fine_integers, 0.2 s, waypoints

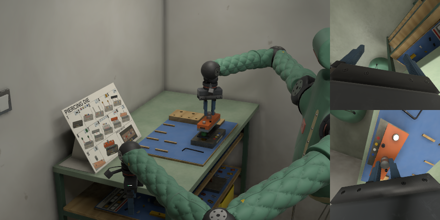R 481 -457 150, 0 0 -100, 98 19 0, 23. L 814 91 -3, 0 0 -100, 0 -100 0, 110. Base. Camera 681 1643 960, 0 -94 -35, -100 0 0
48121,-45695,14953,19931,24261,-48,2349,81403,9111,-284,-31393,1,26,11000,0,0,0

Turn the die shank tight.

48074,-45617,14934,25110,18883,-55,0,81398,9062,-269,-31404,0,13,11000,0,4,1
